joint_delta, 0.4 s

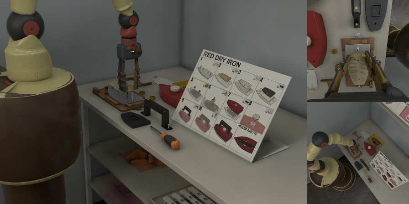R joints 10 4 44 109 0 24 -90, 441 -68 88, 0 0 -100, -99 16 0, 50. Torso joints 252. Base. Camera -667 -1412 701, 63 68 -37, 74 -68 1

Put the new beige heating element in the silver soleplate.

R501509508496508484496491 B500500500
